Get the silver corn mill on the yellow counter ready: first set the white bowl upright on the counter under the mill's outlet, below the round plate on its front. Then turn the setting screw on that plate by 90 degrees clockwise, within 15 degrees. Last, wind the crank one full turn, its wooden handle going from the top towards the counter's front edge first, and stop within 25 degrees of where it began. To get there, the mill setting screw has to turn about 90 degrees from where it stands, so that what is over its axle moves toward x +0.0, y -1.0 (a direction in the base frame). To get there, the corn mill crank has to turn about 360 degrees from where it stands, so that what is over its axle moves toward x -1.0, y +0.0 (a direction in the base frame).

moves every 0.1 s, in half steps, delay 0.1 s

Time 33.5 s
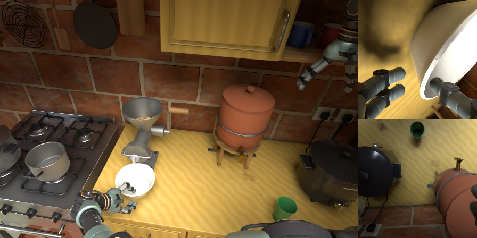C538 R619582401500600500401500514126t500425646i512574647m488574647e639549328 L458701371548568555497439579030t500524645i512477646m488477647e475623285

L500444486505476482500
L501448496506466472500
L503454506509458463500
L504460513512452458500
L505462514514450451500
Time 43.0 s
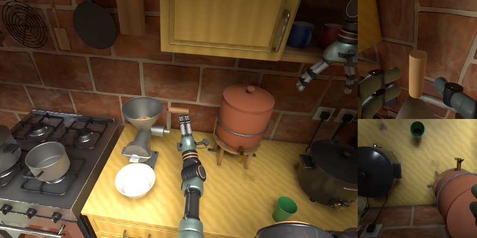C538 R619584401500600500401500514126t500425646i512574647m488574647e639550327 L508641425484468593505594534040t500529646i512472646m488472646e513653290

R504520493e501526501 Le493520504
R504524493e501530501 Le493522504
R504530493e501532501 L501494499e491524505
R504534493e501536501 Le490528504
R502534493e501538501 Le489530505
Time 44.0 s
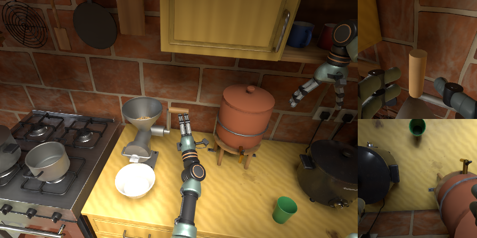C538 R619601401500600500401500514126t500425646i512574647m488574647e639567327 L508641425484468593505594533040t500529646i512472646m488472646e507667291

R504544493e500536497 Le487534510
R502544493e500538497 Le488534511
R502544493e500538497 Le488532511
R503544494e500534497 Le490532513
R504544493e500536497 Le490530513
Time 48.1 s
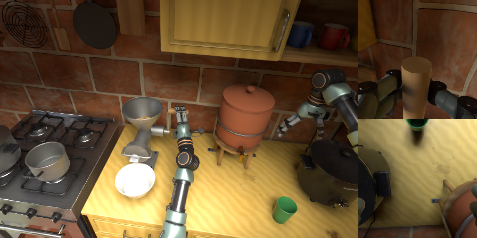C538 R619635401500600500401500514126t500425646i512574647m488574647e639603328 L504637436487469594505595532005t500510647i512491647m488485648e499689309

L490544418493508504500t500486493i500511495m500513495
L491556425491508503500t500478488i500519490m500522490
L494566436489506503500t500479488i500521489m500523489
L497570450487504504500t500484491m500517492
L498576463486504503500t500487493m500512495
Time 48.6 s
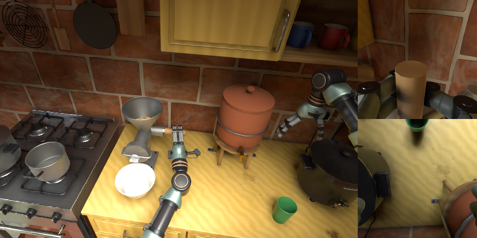C538 R619635400500600500401500514126t500425646i512574647m488574647e639602327 L502649417494475597504597525000t500500642i512496645m488494644e475675287

L498582477486502503500
L496586496483500503500t500485491i500514493m500512494
L496590510483498503500m500513494
L498584524483494503500
L499580534484492501500
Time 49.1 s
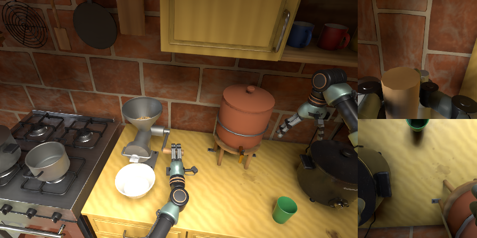C538 R619635401500600500401500514126t500425646i512574647m488574647e639603328 L501674414495490599501600510000t500499642i512496645m488495644e479682281

L499574542484490501500i500515493
L498570549486488503500
L499568559486486503500
L499564562486486503500t500491494i500510495m500508496
L502556565487486504500t500496498i500505498m500503499
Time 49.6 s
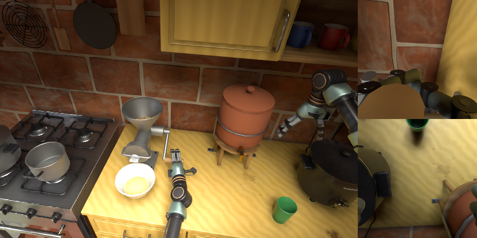C538 R619635400500600500401500514126t500425646i512574647m488574647e639603328 L500693426485503599500600497000t500499642i512496645m488495644e497697289

L503548569486484505500t500503501i500501500m500498501
L506536578483486505500t500505502i500498501m500496502
L510522582482490504500
L513502588482492504500
L513490588482494504500m500499500
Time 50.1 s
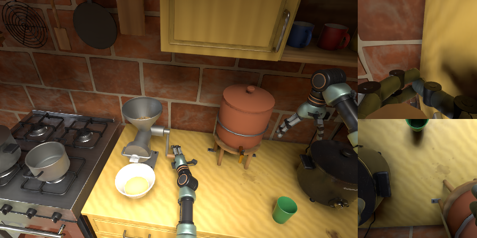C538 R619635401500600500401500514126t500425646i512574647m488574647e639603328 L500706445474516595497598483000t500503643i512495646m488492646e516698310

L514476589483496503500
L514470584484496501500t500493496i500506497m500506497
L513456574487498501500t500484491i500513494m500513494
L511446567t500481488i500516491m500516492
L515430555t500488493i500511495m500510496
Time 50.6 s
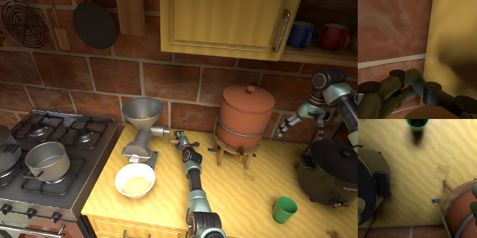C538 R619635401500600500401500514126t500425646i512574647m488574647e639603328 L504702468471528592495595469000t500502642i512496645m488494645e527680335

L515418541501498499500t500495497i500505497m500504498
L514406523507498499500t500502501i500500501m500498501
L513394510511500497500t500505502i500497502m500496502
L511400495516500496500i500497501
L507400487520500498500
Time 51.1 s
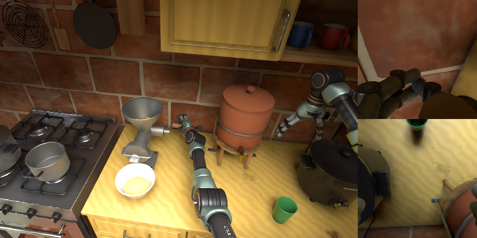C538 R619635401500600500401500514126t500425646i512574647m488574647e639602328 L507682479472524593496596474000t500503643i512495646m488494645e531665344

L506408480524500496500t500497499i500501499m500501499
L503408472528502495500t500486494i500509496m500508496
L502412456531502495500t500478487i500516492m500515492
L498414443533502496500t500479487i500515492m500514493
L496422435531502495500t500486492i500509495m500508497
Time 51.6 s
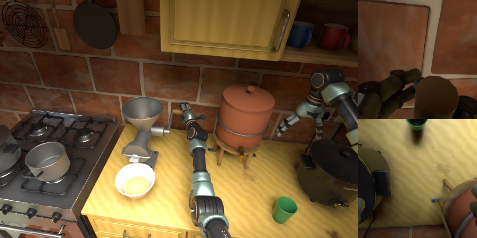C538 R619635402500600499401500514126t500425646i512574647m488574647e639602328 L509656474473499596500600501000t500502643i512497645m488496643e527676338

L494434431530504496500t500493496i500504498m500502499
L491442428526506498500t500499500i500498501m500497502
L489450422521506499500t500503501i500496502m500494502
R504500490 L487458415518506499500
L489468416514508500500
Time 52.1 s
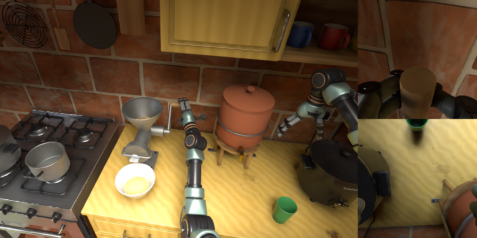C538 R619635401500600500401500514126t500425646i512574647m488574647e639602327 L507641458477478595503597523000t500505644i512496645m488494645e519684329

L491478425513506502500t500495498i500501499m500501500
L495488438510504502500t500488495i500506497m500506498
L498494455506504500500t500494497i500501499m500502499
L499496470503504500500t500509500i500489501m500491501
Lt500518502i500480502m500484502
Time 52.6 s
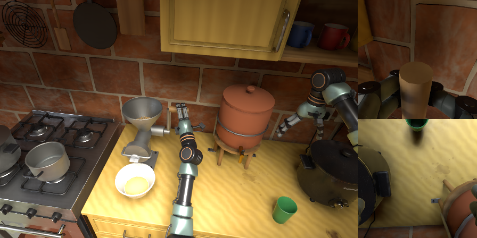C538 R619635401500600500401500514126t500425646i512574647m488574647e639602328 L505636442482469593505595532000t500505644i512496645m488493645e507690316

Lt500520502i500480502m500482502
Lt500515501i500487501m500488501
Lt500507500m500494500
L501500499
hold
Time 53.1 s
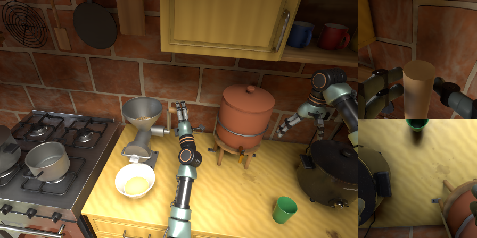C538 R619635401500600500401500514126t500425646i512574647m488574647e639602328 L505636440483469593505594533034t500527646i512475647m488475647e505690314

L503498494t500507500i500493500m500493500
L503498492t500515500i500485500m500485500
L503500486t500517500i500483500m500483500
L505504476t500512500
L506508463
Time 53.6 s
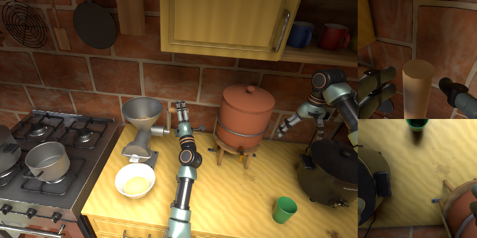C538 R619635401500600500401500514126t500425646i512574647m488574647e639602328 L505637439483469593505594533058t500538646i512464647m488464647e505690313

L509512452
L511516439
L514522425
L517524417
L517524417
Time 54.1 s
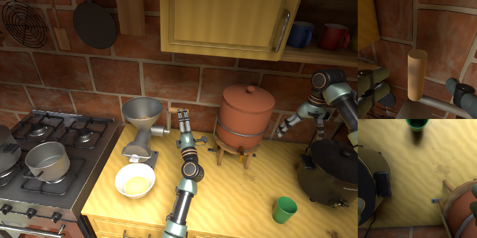C538 R619635401500600500401500514126t500425646i512574647m488574647e639602328 L507641425483469593505594532069t500544646i512457647m488458647e497692301

L513518432
L509512452
L506506472
L504502487
hold
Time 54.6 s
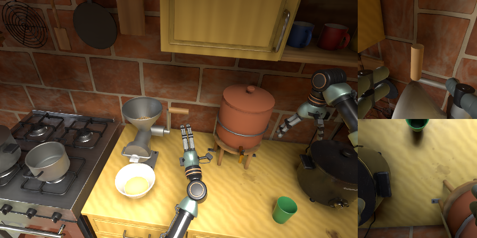C538 R619635400500600500401500514126t500425646i512574647m488574647e639602328 L510646410483469593505594532070t500544646i512457647m488457647e487689287

hold
hold
hold
hold
hold
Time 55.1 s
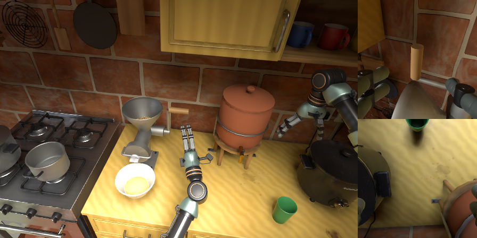C538 R619635401500600500401500514126t500425646i512574647m488574647e639602328 L511647410483469593505594533070t500544646i512457647m488457647e487689287

hold
hold
hold
hold
hold
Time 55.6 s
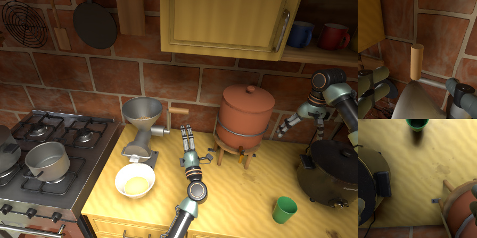C538 R619635401500600500401500514126t500425646i512574647m488574647e639602328 L511647410483469593505594533070t500544646i512457647m488457647e487689287

done
